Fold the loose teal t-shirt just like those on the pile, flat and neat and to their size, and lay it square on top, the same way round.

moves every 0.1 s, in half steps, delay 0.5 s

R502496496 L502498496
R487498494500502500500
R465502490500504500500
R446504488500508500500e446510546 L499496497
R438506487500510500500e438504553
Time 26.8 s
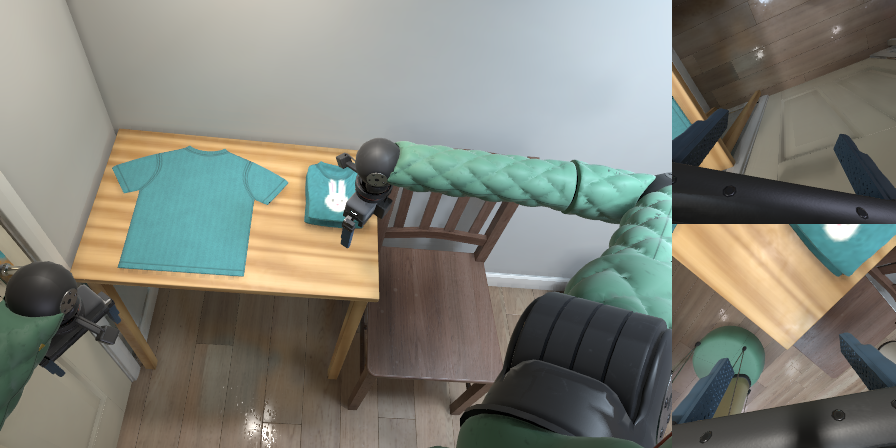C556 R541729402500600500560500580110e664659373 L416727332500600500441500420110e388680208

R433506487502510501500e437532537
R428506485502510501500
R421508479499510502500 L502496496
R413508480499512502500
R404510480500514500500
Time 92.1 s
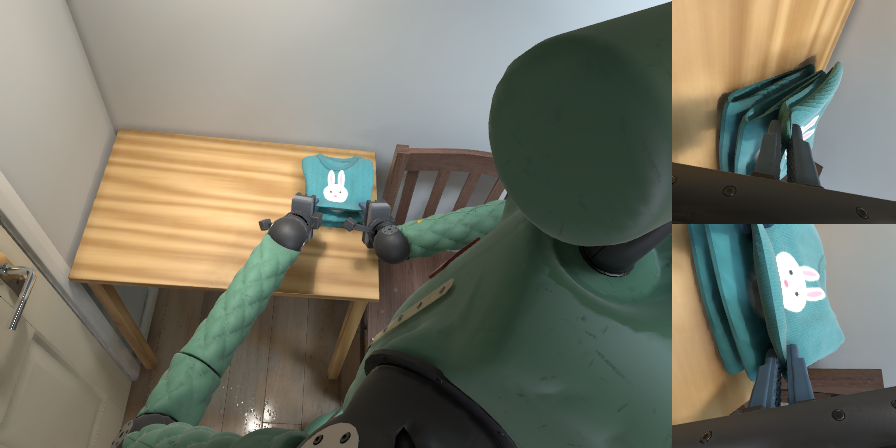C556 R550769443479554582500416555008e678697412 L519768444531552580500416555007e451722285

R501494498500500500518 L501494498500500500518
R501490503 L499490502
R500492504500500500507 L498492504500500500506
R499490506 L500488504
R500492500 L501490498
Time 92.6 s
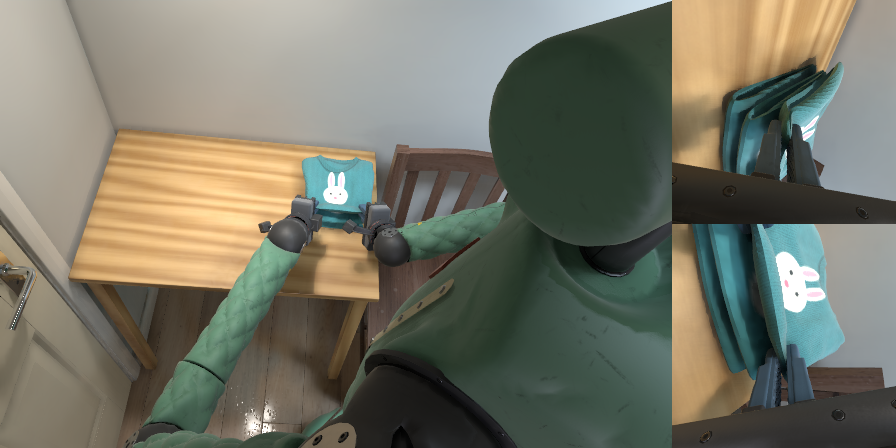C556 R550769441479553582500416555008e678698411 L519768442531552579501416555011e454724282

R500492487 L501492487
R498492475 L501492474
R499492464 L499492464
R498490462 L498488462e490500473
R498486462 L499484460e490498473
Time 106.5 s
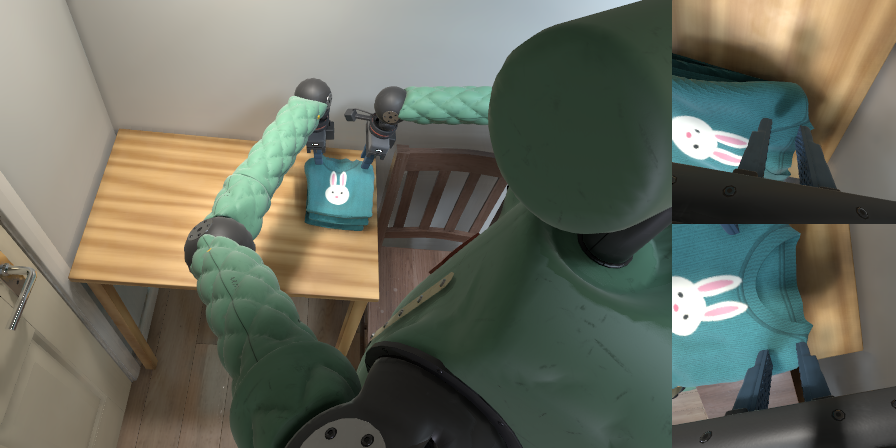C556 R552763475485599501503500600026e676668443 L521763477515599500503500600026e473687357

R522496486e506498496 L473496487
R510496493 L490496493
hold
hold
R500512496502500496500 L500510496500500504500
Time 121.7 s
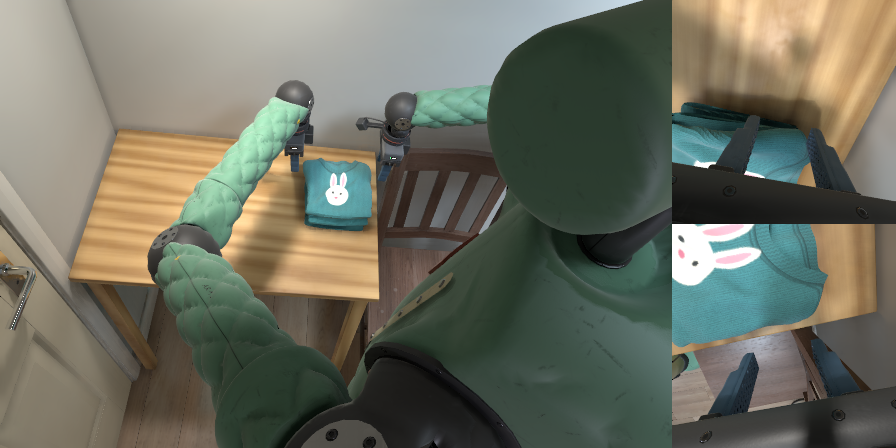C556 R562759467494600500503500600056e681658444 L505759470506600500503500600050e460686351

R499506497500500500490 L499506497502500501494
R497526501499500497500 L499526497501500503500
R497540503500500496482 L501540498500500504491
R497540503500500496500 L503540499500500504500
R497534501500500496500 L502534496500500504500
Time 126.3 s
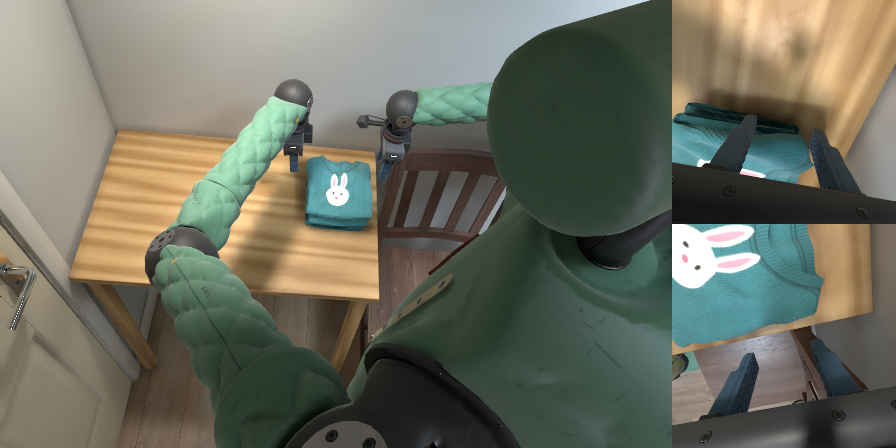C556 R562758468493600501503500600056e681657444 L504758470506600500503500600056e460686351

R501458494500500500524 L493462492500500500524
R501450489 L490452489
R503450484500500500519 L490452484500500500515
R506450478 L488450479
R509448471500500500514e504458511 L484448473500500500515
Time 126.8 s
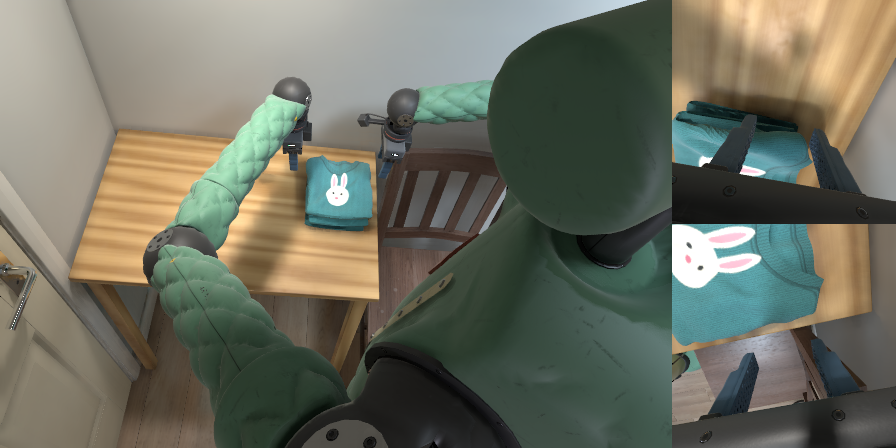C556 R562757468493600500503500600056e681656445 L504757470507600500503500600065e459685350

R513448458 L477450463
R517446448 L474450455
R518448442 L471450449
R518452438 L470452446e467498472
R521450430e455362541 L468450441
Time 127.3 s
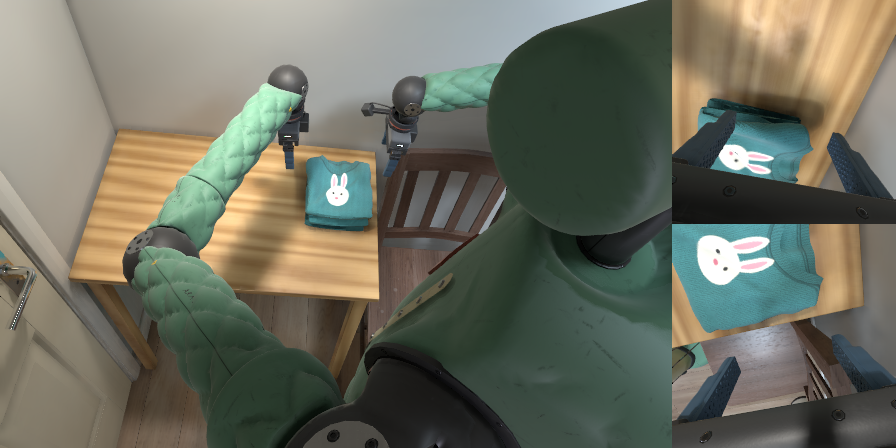C556 R563745465493600500503500600105e683644448 L501745467507600500503500600105e452683348

R525448426e450362537 L466448436
R519460445e470416517 L474462451
R511480472e492476503 L489482475
Re505506498
hold
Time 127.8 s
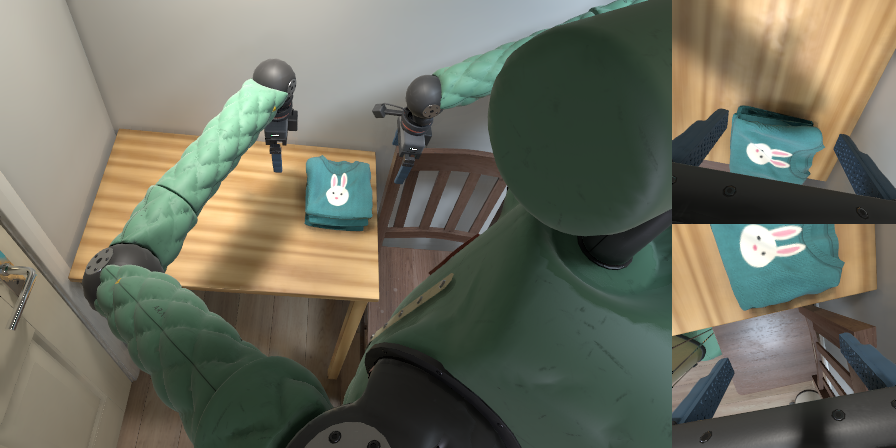C556 R567732450493600500503500600110e680617456 L494733455507600500503499600110e440681339

hold
hold
R498496495
R497496492 L496496494
hold
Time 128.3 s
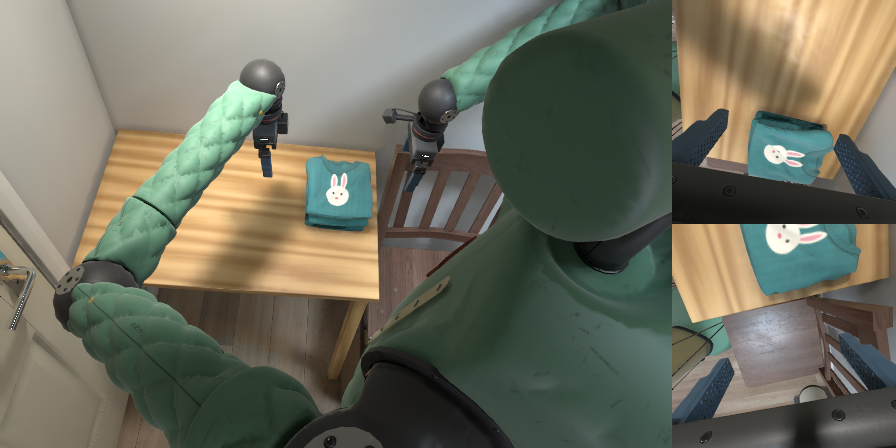C556 R570726441493600500503500600110e672594461 L490727447507600500503500600110e433681332

L499498497
L501498498
hold
hold
hold
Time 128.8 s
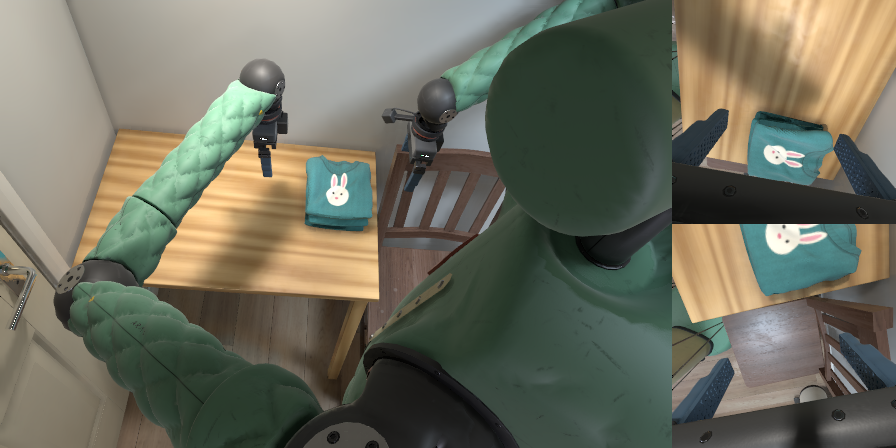C556 R570726441493600500503500600110e673596461 L489727447507600500503500600110e432681331

hold
hold
hold
hold
hold
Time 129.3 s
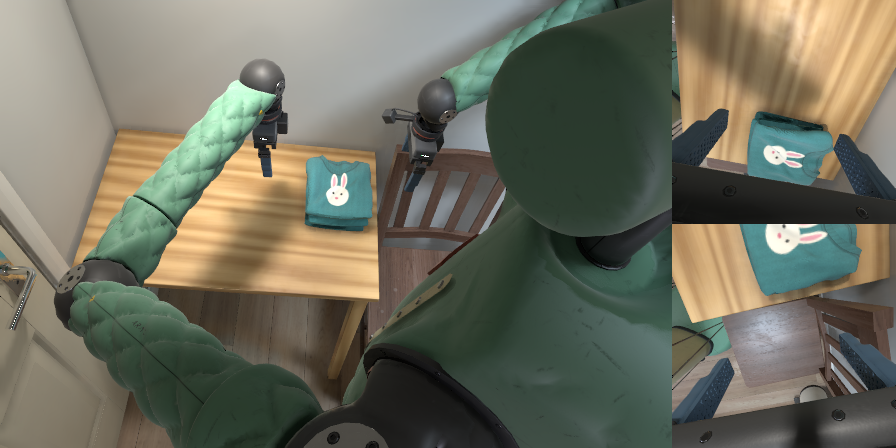C556 R570726441493600500503500600110e673596461 L489727447507600500503500600110e433681332

hold
hold
hold
hold
hold
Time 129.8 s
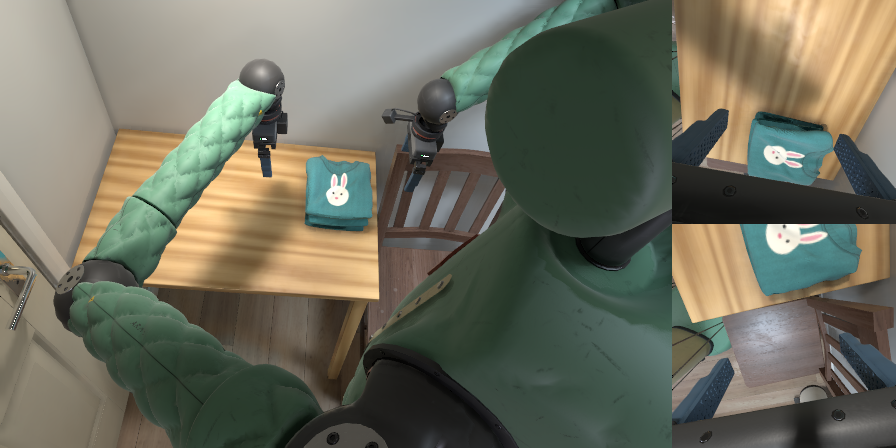C556 R570726441493600500503500600110e673596461 L489727447507600500503500600110e433681332

hold
hold
hold
hold
hold
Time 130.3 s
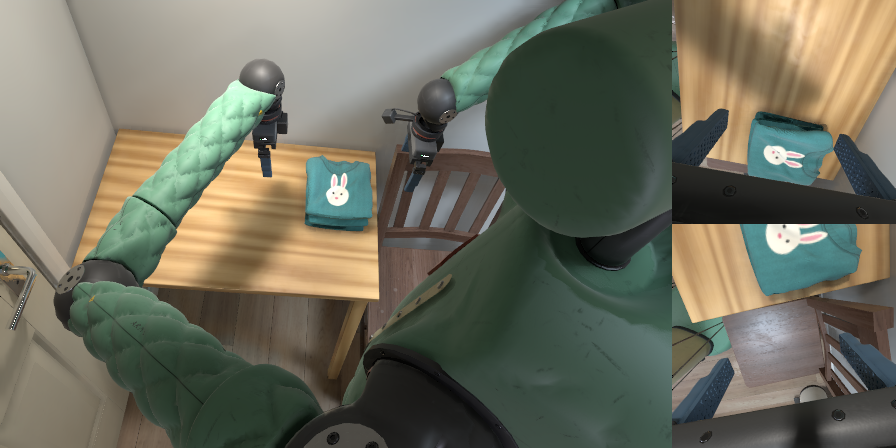C556 R570726441493600500503500600110e673596461 L489727447507600500503500600110e433681332

done
